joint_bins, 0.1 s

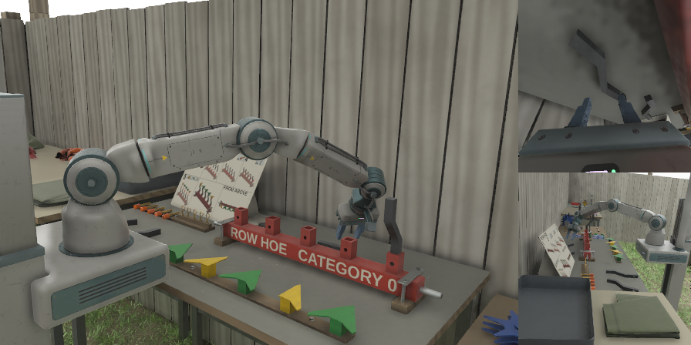R joints 33 72 -2 45 38 66 76, 713 -294 74, 31 44 -84, -80 59 1, 50. Torso joints 523. Base. Camera -464 -931 552, 75 63 -22, 65 -76 2

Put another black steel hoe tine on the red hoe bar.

128 128 128 129 128 127 127 115 128 128 128 128
